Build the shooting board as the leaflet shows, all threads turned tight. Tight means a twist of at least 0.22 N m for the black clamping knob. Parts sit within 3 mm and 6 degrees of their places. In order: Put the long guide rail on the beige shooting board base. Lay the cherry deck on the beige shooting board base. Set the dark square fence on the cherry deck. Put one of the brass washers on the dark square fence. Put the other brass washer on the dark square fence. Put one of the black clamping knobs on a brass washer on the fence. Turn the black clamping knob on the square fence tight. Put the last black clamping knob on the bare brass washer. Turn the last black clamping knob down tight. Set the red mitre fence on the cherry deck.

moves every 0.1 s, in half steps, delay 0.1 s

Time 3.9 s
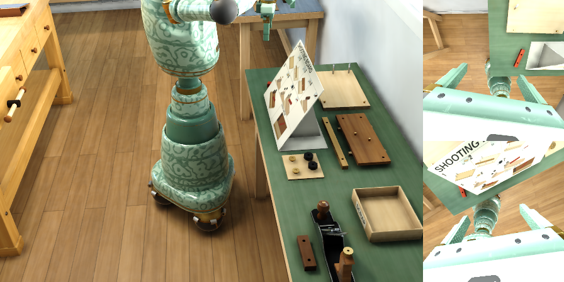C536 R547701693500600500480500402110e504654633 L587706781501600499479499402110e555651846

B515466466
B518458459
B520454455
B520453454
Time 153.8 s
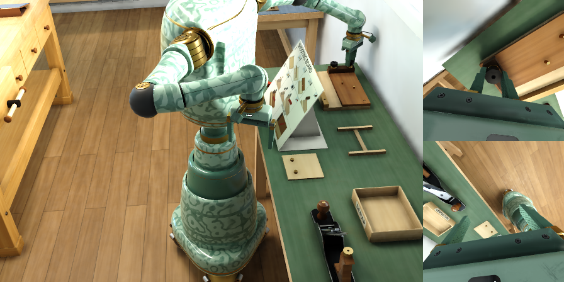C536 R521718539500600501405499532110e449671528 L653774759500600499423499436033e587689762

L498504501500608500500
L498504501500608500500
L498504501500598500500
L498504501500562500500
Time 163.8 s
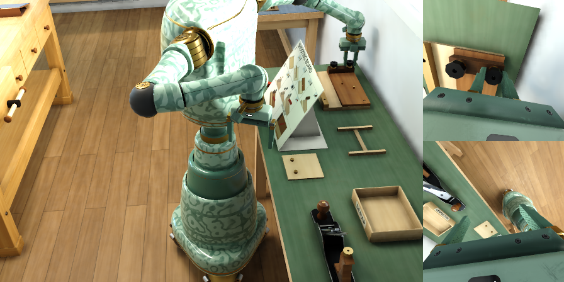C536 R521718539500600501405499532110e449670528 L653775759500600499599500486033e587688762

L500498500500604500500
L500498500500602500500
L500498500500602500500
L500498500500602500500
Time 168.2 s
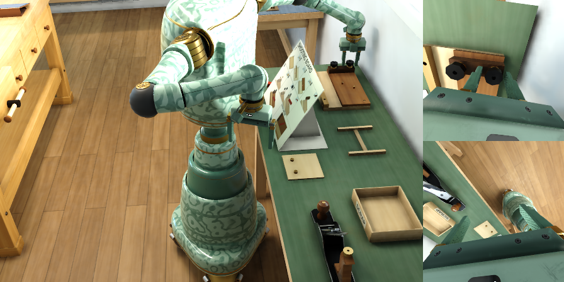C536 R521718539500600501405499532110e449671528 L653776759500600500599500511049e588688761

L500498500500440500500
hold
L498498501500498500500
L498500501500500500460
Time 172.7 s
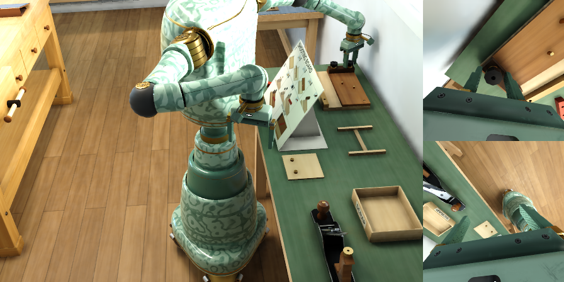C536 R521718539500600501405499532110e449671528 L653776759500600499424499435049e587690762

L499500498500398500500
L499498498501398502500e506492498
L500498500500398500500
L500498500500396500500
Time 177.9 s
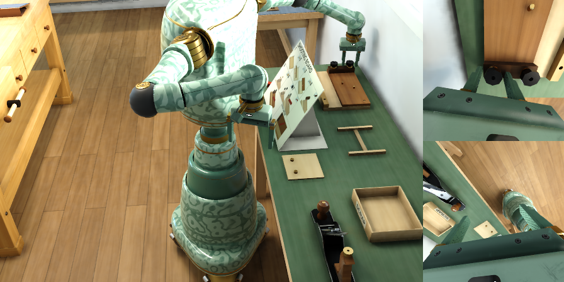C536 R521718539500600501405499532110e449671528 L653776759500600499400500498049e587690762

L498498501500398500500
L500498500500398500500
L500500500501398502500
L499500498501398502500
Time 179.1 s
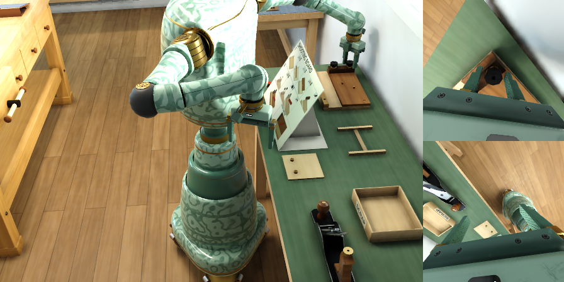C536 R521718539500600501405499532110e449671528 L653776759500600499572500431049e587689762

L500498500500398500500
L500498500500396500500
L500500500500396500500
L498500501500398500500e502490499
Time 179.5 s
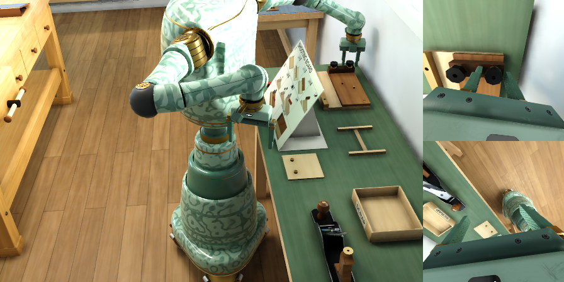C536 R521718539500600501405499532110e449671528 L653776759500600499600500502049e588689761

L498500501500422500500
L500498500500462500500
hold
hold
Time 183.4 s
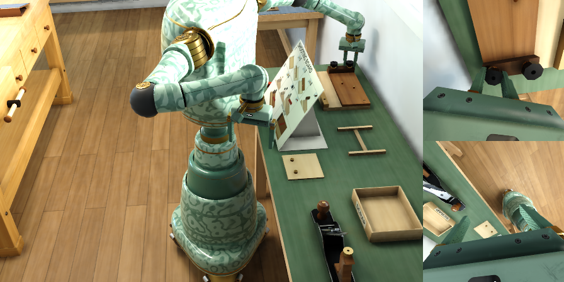C536 R521718539500600501405499532110e449671528 L653776759501600499408501538033e586690762

hold
L497494500500500503516
hold
hold
hold
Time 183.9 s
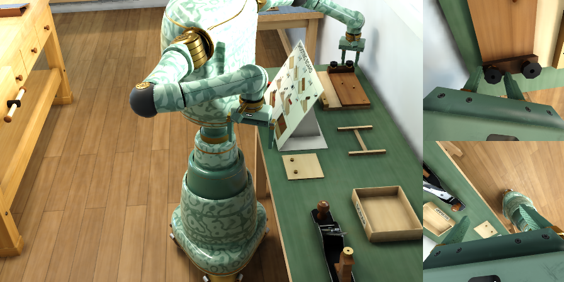C536 R521718539500600501405499532110e449671528 L652775759500600499408501538049e586690762

L499502498500480500500
L499500498500440500500
L498498501500408500500
L500500500500398500500
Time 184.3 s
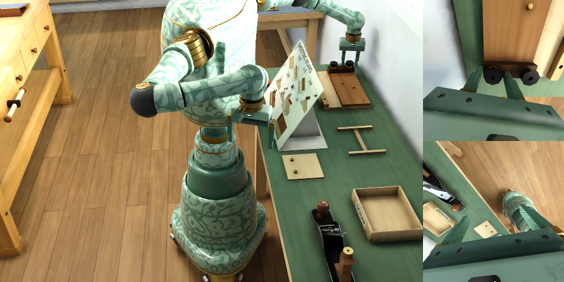C536 R521718539500600501405499532110e449671528 L652775759500600499400500499049e586690762

L500500500500396500500
L500500500500398500500
L498498501500398500500
L499498498500398500500
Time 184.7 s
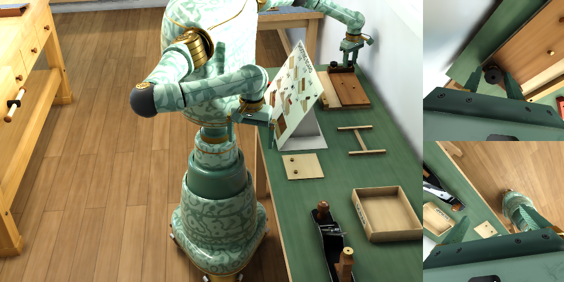C536 R521718539500600501405499532110e449671528 L652776759500600500430500429049e586690762

L500500500500396500500e506492498
L500500500498396501500
L498498501500396500500
L498498501500398500500
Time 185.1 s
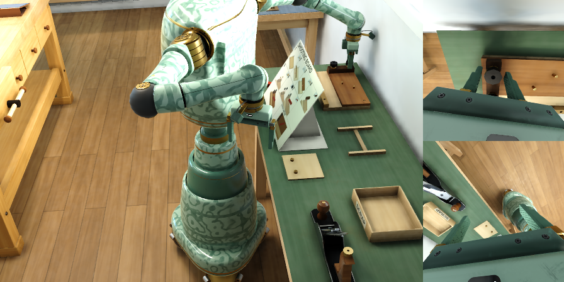C536 R521718539500600501405499532110e449671528 L652776759500600499501499400049e587689762

L500498500500398500500
L500500500500398500500
L500500500500396500500
L498500501500398500500
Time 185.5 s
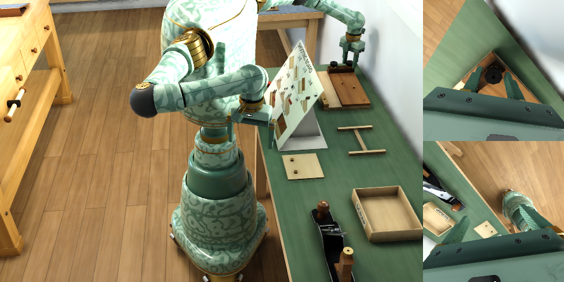C536 R521718539500600501405499532110e449671528 L652776759500600499564499424049e587689762

L498500501500398500500
L500498500500396500500
L499498498500398500500
L499500498500398500500e503492497
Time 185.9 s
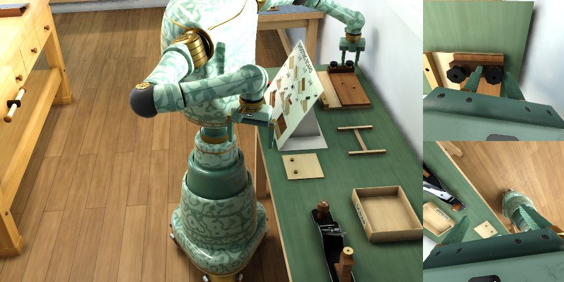C536 R521718539500600501405499532110e449671528 L652776759500600499600500501049e587688762

L500500500500416500500
L500498500500458500500
L500500500500490500500
hold
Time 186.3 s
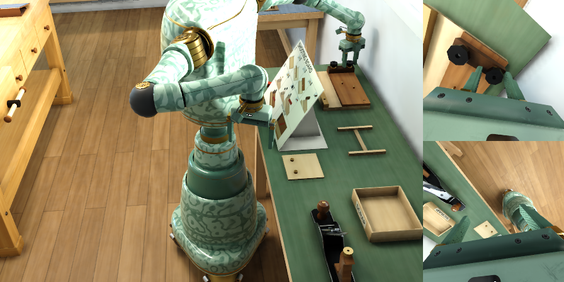C536 R521718539500600501405499532110e449670528 L652776759500600499592500539049e588687761

L500498500500500500460
L497498500500500500460
L497498500500500500467
hold
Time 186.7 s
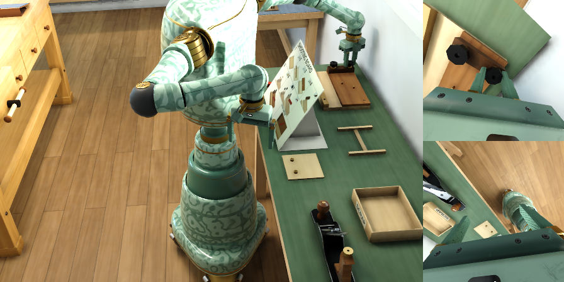C536 R521718539500600501405499532110e449670528 L652776759500600499592500539033e588687762

L497498500500522500500
L499498498500564500500
L499498498500596500500
L498498501500606500500
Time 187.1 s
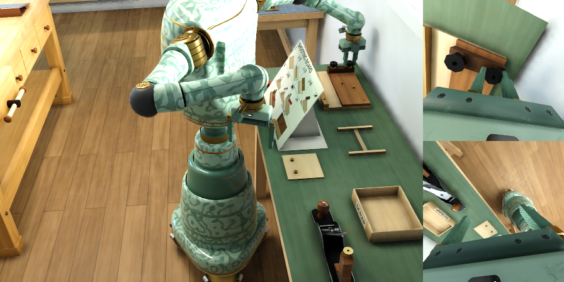C536 R521718539500600501405499532110e449670528 L652776759500600499600500497033e587688762

L498498501500606500500
L500498500500606500500
L500498500500608500500
L500498500500608500500
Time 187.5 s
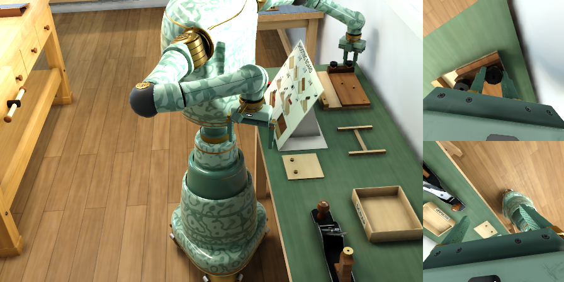C536 R521718539500600501405499532110e449670528 L652776759500600500574500433033e587689762

L500498500500606500500
L500498500498606501500e502496499
L500498500498606501500
L500498500498606501500
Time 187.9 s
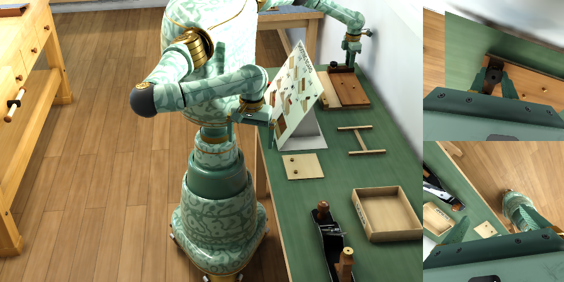C536 R521718539500600501405499532110e449671528 L652776759500600500492500400033e587689762

L499498498498608501500
L499498498498608501500
L499498498498596501500
L499498498498570501500
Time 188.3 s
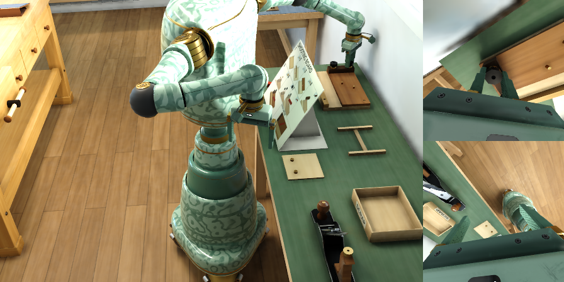C536 R521718539500600501405499532110e449671528 L652776759500600500424500435033e586690762

L499498498498552501500
L499498498498546501500
L499498498498544501500
L499498498498544501500
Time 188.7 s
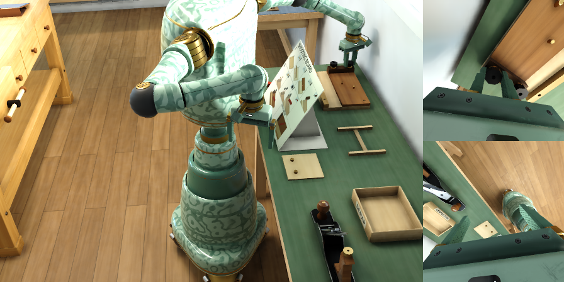C536 R521718539500600501405499532110e449671528 L652776759500600500407500463033e586690762

L499498498498536501500
L499498498498520501500
hold
hold
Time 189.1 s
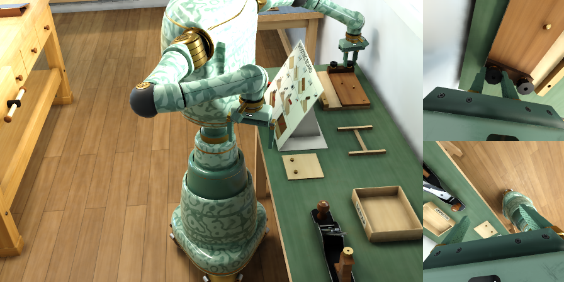C536 R521718539500600501405499532110e449671528 L652776759500600500402500482033e586690762

L499498498498502501516
hold
hold
hold
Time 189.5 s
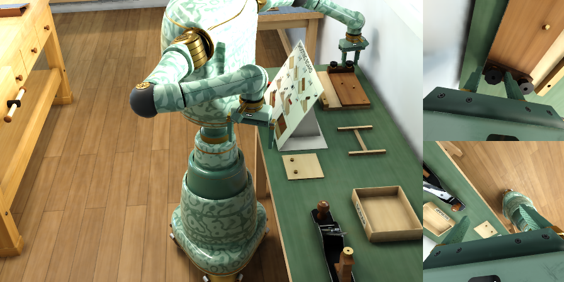C536 R521718539500600501405499532110e449671528 L652776759500600499402500483049e586691762

L498498501
L498492501
L498484501
L493472501500498500500
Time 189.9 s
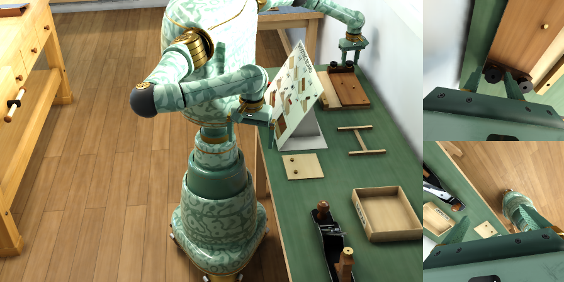C536 R521718539500600501405499532110e449671528 L652775759500600499401500483049e586690763

L481464503500492500500
L457466508500484500500
L431472511500476500500
L412480514500466500500
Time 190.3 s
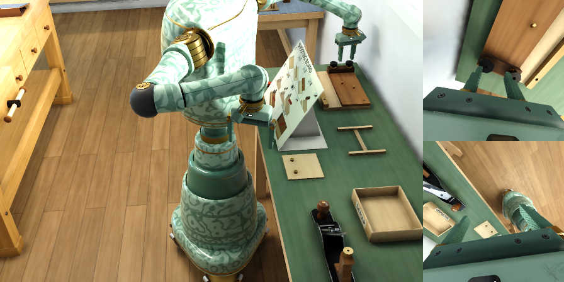C536 R521718539500600501405499532110e449671528 L643767760501600499404500472049e578681771

L399488514498462501500
L395498512498462501500
L393504512498460501536e442446528
L393510509498460501500
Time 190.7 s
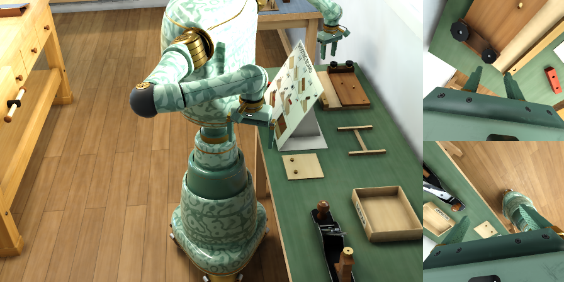C536 R521718539500600501405499532110e449671528 L621766763501600499416500445054e565667779

L393514507498460501500
L392516505500460503500
L393514501500460503500
L395514497498460501500e467468504
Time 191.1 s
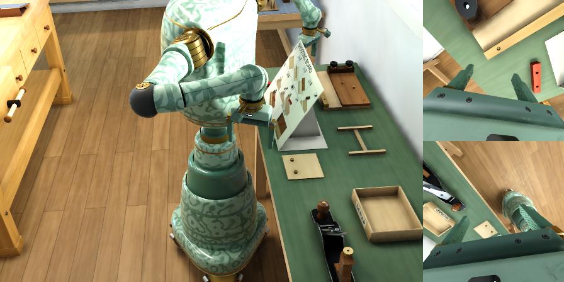C536 R521718539500600501405499532110e449671528 L598769764500600499437500422085e556657781

L397516490500460500500e471476503
L403516475500462500500e474486503
L411514460498462501500
L435514445498466501500
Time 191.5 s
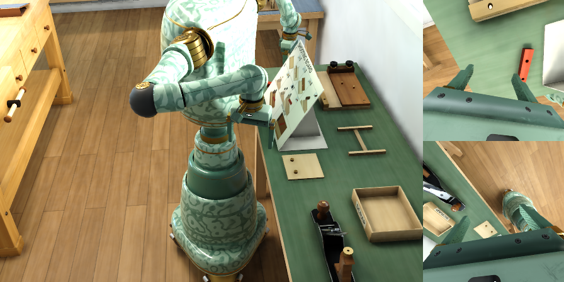C536 R521718539500600501405499532110e449671528 L577773759501600499463499407085e550654782

L460514434501474502500
L484510443501484502500
L501506460500492500500
L502504477
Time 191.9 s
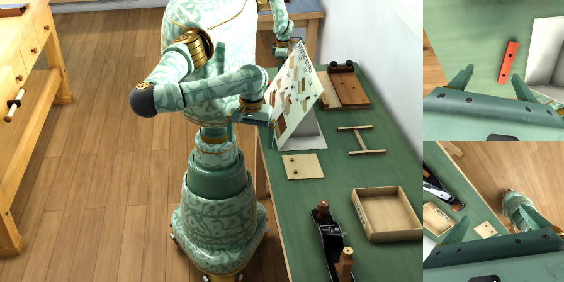C536 R521718539500600501405499532110e449671528 L571775748500600500475500403085e551659783

hold
hold
hold
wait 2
L501502502
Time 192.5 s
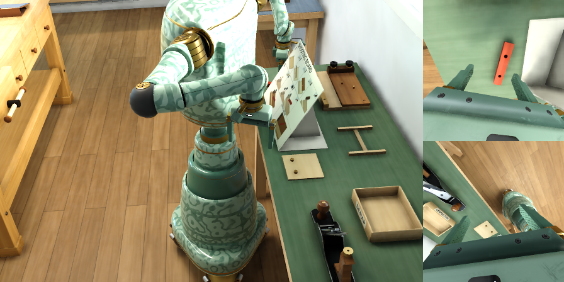C536 R521718539500600501405499532110e449671528 L572775746500600499476500403085e553660783

L501504502
hold
hold
L500508500
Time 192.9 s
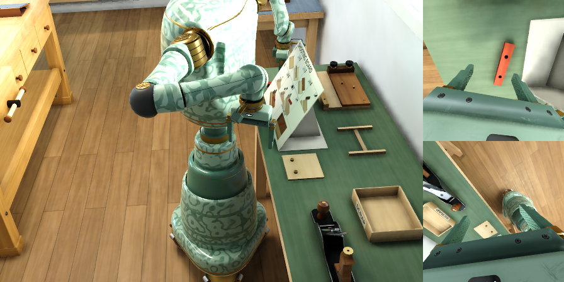C536 R521718539500600501405499532110e449671528 L572776746500600499476500403085e553661783

L499520498
L500536497
L500544497498498501500
L500544500
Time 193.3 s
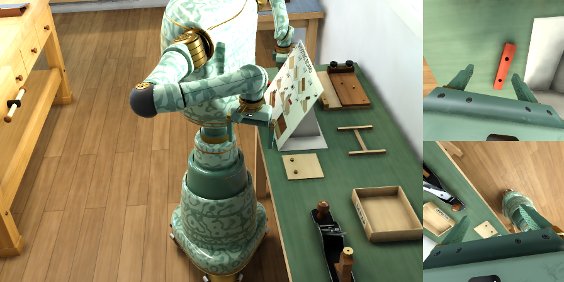C536 R521718539500600501405499532110e449671528 L572782746500600499476499403085e556664783

L500538500
L500526500
L499514498
L498506501
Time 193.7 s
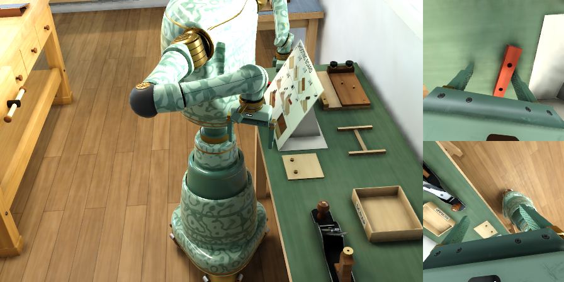C536 R521718539500600501405499532110e449671528 L572789746500600499476499403085e562671781

hold
hold
L499500498500500500460
L499500498500500500460
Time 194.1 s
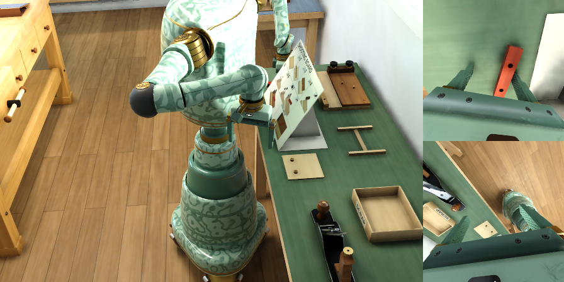C536 R521718539500600501405499532110e449671528 L572790746500600499476499403080e562671781

L500500500500500500460
L500498500500500500460
L500498500500500500461
hold
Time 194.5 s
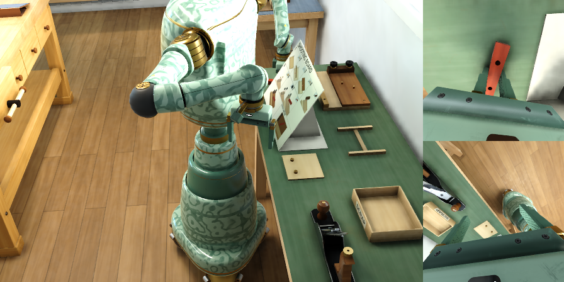C536 R521718539500600501405499532110e449671528 L572790746500600499476499403023e562671781

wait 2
L500494500
L501488502
L512478505
L527466511
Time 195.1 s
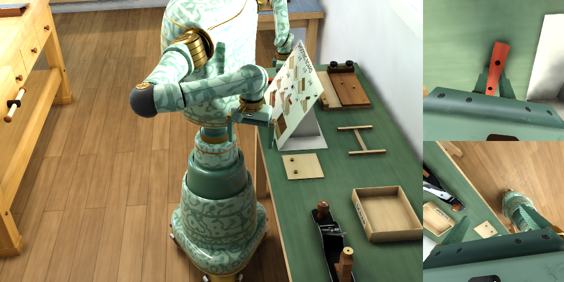C536 R521718539500600501405499532110e449671528 L572788746500600499476499403023e562670781

L548458514e475474508
L568454519502500499500
L584458518
L591468515
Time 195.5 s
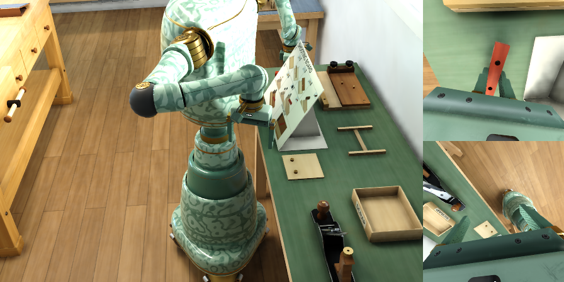C536 R521718539500600501405499532110e449671528 L584779750500600500476500403023e557664782

L599480506500504500500
L602488497500510500500
L601494486500518500500
L599496474499526498500
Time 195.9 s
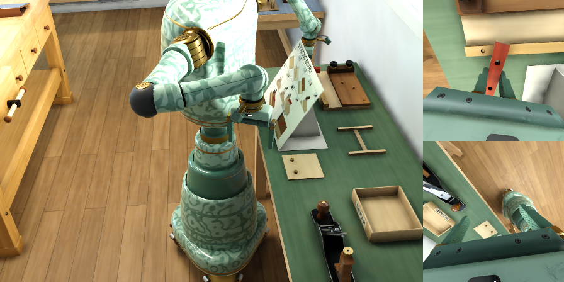C536 R521718539500600501405499532110e449671528 L603775750499600499473499404023e562668781

L597496463500532497500
L590498455502536499500
L586500443502538499500
L578502437500534497500
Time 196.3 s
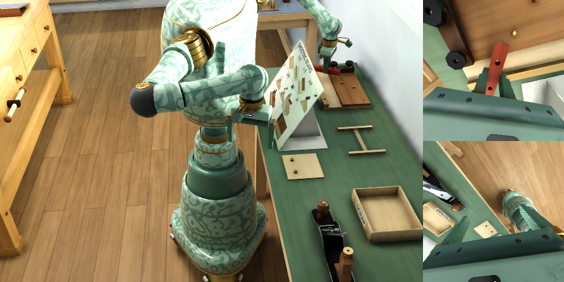C536 R521718539500600501405499532110e449671528 L625774743499600499451499413023e574678774

L568506432499530498500e558534448
L558510435500524500500e554528446
L542508451502514499500e536524459
L522506471
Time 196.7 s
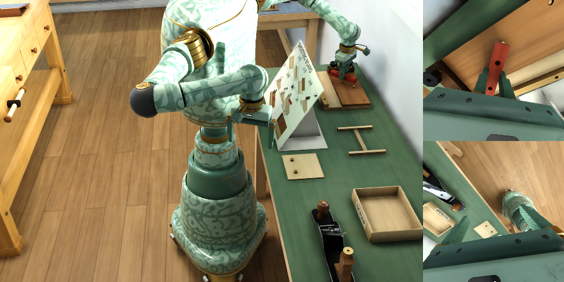C536 R521718539500600501405499532110e449671528 L641776727499600499431499428023e588687761

L510502487499502498500
L503500495
hold
L502500499
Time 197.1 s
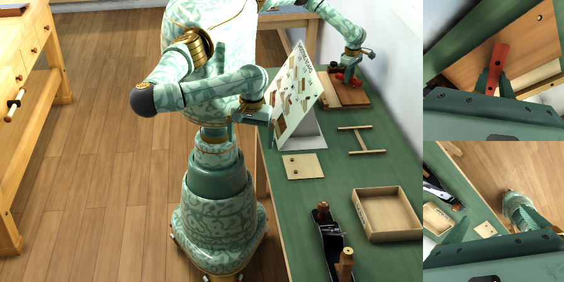C536 R521718539500600501405499532110e449671528 L643776724500600499430499429023e589688760

hold
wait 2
L498500501
L498502501
L497506500
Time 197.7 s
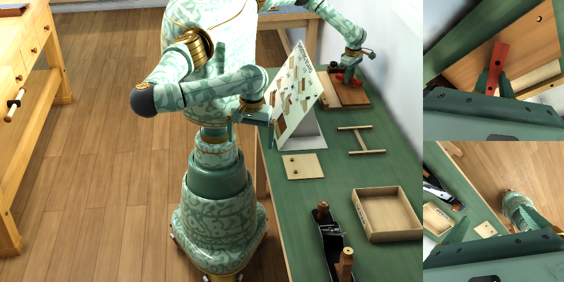C536 R521718539500600501405499532110e449671528 L643777724500600499430499429023e589688760

L497508500
L498508501
L500508500
L500508500502500499500
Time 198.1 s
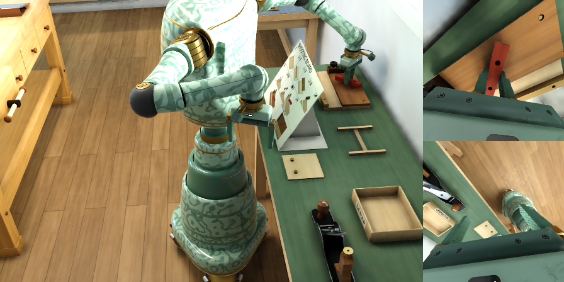C536 R521718539500600501405499532110e449671528 L643779724500600499430499429023e589689759

L498508501
L498508501
L498510501
L499508498
